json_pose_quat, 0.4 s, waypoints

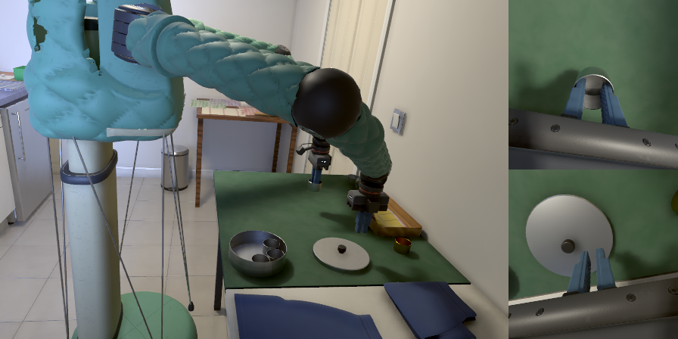R 741 -319 101, 0 0 -100, 100 0 0, 10. L 683 -7 115, 0 0 -100, 0 100 0, 22. Base. Camera 226 -1238 646, 16 92 -36, 99 -14 9
{"right": {"position": [0.741, -0.319, 0.101], "rotation": [0.001, -0.707, -0.707, 0.002], "gripper": 0.010}, "left": {"position": [0.683, -0.007, 0.115], "rotation": [0.001, 0.002, 1.000, 0.000], "gripper": 0.022}, "base": [0.000, 0.000, 0.000]}

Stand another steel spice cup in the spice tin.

{"right": {"position": [0.834, -0.302, 0.101], "rotation": [-0.001, -0.706, -0.708, -0.002]}, "left": {"position": [0.614, -0.068, 0.115], "rotation": [0.000, -0.004, 1.000, 0.003], "gripper": 0.030}}
